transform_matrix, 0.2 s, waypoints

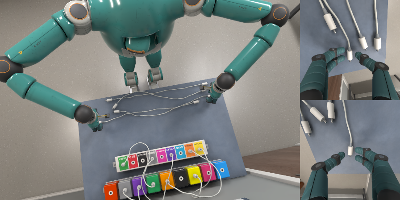R 430 -289 49, -3 -3 -100, 100 1 -3, 24, tips 0 -21 145, 12 20 147, -12 20 147. L 396 327 26, -2 3 -100, -95 31 3, 24, tips 0 21 145, 12 -20 147, -12 -20 147. Base. Camera 618 -48 992, -26 5 -97, 18 98 0
right matrix: -0.011 0.999 -0.034 0.430 1.000 0.011 -0.029 -0.289 -0.028 -0.034 -0.999 0.049; gripper: 0.024; thumb: 0.000 -0.021 0.145; index: 0.012 0.020 0.147; middle: -0.012 0.020 0.147
left matrix: -0.314 -0.949 -0.024 0.396 -0.949 0.313 0.032 0.327 -0.023 0.033 -0.999 0.026; gripper: 0.024; thumb: 0.000 0.021 0.145; index: 0.012 -0.020 0.147; middle: -0.012 -0.020 0.147
base: 0.000 0.000 0.000

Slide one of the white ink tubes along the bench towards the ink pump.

right matrix: -0.011 0.999 -0.034 0.430 1.000 0.010 -0.028 -0.289 -0.028 -0.034 -0.999 0.050; middle: -0.012 0.021 0.146
left matrix: -0.318 -0.948 -0.014 0.396 -0.948 0.317 0.030 0.327 -0.025 0.023 -0.999 0.016; index: 0.012 -0.020 0.146
